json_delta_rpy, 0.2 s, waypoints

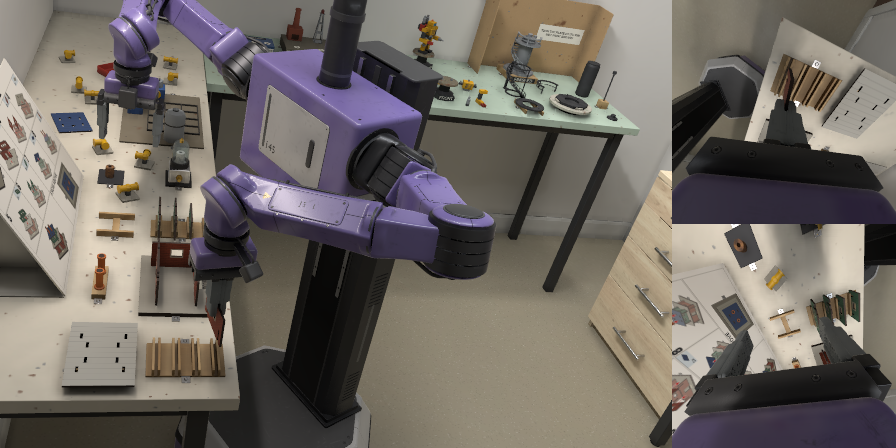R 348 -236 181, 0 0 -100, -80 61 0, 94. L 414 218 107, 1 0 -100, 96 -28 1, 3. Base. Camera 948 954 863, -61 -59 -53, -76 62 19

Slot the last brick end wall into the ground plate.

{"right": {"position": {"x": 0.2, "y": -0.1, "z": -0.1}, "rotation": {"roll": -0.1, "pitch": 0.1, "yaw": 0.0}}, "left": {"position": {"x": -3.0, "y": -47.1, "z": 21.5}, "rotation": {"roll": -0.4, "pitch": 0.3, "yaw": 27.3}, "grip": 0.00}}
